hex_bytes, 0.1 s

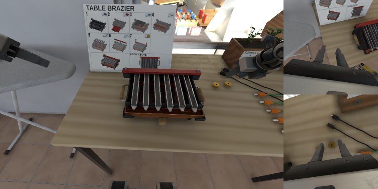R 407 340 409, 2 87 50, 100 0 -4, 46. L -295 198 302, 30 82 49, 86 0 -52, 34. Base. Head 1 49. Camera 407, 0 75 66, 100 0 0

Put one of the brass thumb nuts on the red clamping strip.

7BD7F584180080080095F800800800800800800AFD800800800800800
